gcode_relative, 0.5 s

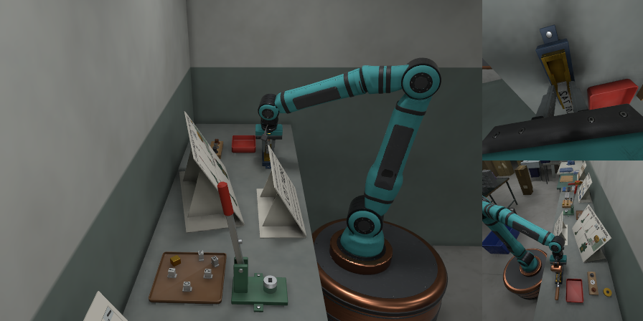R 447 -220 51, -2 -29 -96, 100 -7 0, 27. Base. Camera 599 1356 795, -2 -89 -45, -100 3 -1

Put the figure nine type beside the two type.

G91 G1 X15.1 Y39.5 Z57.1 A0.4 B-2.6 C8.7 S26.8
